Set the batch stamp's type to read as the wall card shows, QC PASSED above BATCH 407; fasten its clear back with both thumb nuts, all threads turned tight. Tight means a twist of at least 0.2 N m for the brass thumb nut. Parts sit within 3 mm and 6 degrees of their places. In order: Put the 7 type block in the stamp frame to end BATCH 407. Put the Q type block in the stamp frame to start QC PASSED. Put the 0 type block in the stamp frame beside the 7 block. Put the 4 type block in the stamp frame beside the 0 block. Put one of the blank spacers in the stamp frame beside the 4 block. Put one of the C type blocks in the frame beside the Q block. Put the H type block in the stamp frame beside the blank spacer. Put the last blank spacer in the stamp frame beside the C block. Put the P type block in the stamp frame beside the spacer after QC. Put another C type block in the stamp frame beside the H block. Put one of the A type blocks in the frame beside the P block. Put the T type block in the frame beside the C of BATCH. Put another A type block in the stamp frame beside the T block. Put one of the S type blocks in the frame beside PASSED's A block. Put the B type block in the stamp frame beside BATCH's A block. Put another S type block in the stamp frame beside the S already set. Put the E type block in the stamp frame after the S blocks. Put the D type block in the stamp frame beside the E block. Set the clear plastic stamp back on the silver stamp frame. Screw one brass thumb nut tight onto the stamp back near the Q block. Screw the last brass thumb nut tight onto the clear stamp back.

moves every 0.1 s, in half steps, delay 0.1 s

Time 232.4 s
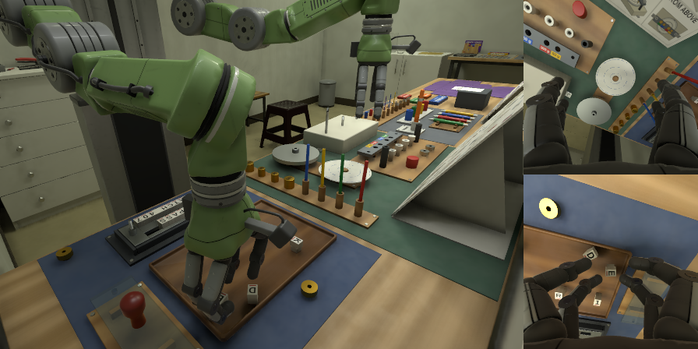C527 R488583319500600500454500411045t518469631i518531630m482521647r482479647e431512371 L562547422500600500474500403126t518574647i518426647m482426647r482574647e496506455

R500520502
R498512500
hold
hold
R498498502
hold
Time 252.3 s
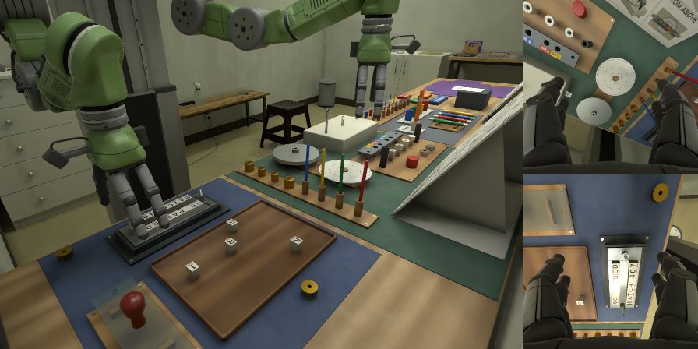C527 R444573356502600500428501569126t518426647i518573646m482573647r482427647e390529408 L562547422500600500474500403126t518574647i518426647m482426647r482574647e496506455

R498496500t500511500i500494500m500495500r500505500
R498492500t500513500i500488500m500489500r500511500
R500490498t500511500i500488500m500489500r500511500
R502490494t500507500i500489500m500489500r500510500
R509492478t500506500i500489500m500489500r500511500
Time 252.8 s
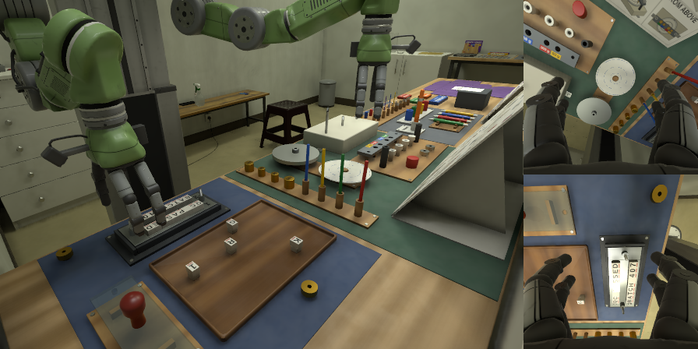C527 R444571355502600500428501569109t518438647i518563647m482563647r482436647e390528408 L562547422500600500474500403126t518574647i518426647m482426647r482574647e496506455

R520496455500500502500t500505500i500488500m500489500r500511500
R532498427t500505500i500489500m500489500r500510500
R543498403t500506500i500488500m500489500r500511500
R548498392t500507500i500488500m500489500r500511500
R550500390498500500500t500508500i500495500m500490500r500511500
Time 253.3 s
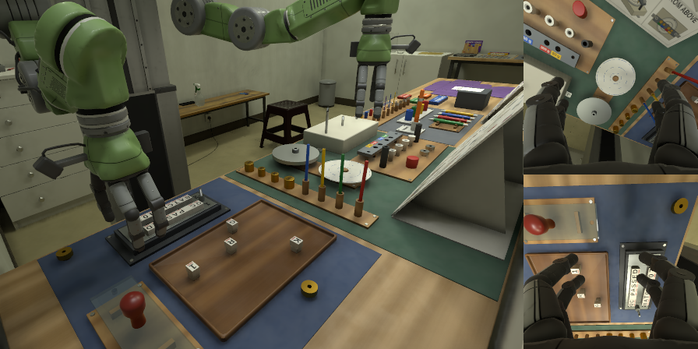C527 R449571344500600501428500569085t518446647i518548647m482548647r482450647e401527396 L562547422500600500474500403126t518574647i518426647m482426647r482574647e496506455

R545500397t500509500i500495500m500495500r500504500
R535502417t500509500m500497500r500504500
R522502445t500499500i500499500r500501500
R511504472t500502500i500491499m500491499r500510499
R504502490i500499500m500499500r500501500
